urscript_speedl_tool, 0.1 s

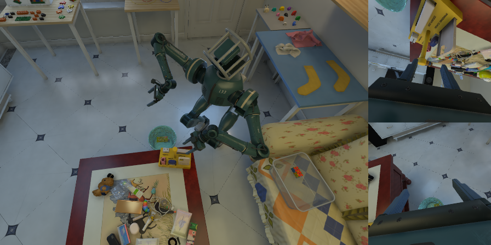R -215 990 804, -74 67 -3, -5 -1 100, 110. L 46 1022 442, -68 71 -19, 28 1 -96, 57. Base. Camera 1738, 3 85 52, 100 -3 0

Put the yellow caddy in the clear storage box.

speedl(in_tool([0.000, 0.000, 0.000, 0.00, 0.00, 0.00]), a=5) # right
rq_move(0) # right
speedl(in_tool([-0.022, -0.041, 0.011, 0.00, 0.00, 0.00]), a=5) # left
rq_move(122) # left
set_base([0.000, 0.000, 0.00])
